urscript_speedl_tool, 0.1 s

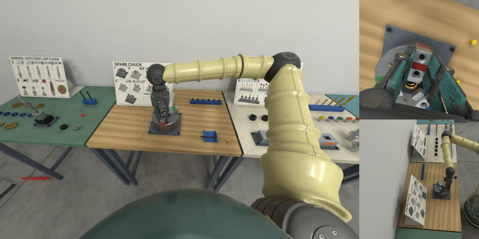R -90 447 472, 0 100 0, -100 0 6, 25. Base. Head -15 45. Camera 1426, 0 71 71, 100 0 0

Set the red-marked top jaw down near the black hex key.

speedl(in_tool([-0.016, -0.002, 0.011, 0.00, 0.00, 0.00]), a=5)
rq_move(228)
set_base([0.000, 0.000, 0.00])
set_head([0.00, 0.00])
